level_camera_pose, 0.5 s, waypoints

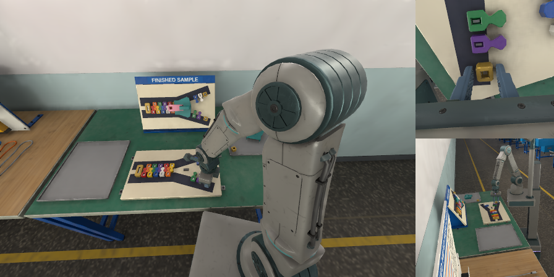R 2 633 303, 0 100 0, 27 0 96, 33. Base. Head 12 49. Camera 669, 0 75 66, 100 0 0
R500658326500600500527500596033 B500500500 E500500

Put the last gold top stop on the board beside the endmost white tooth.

R506648333500600500517500599033
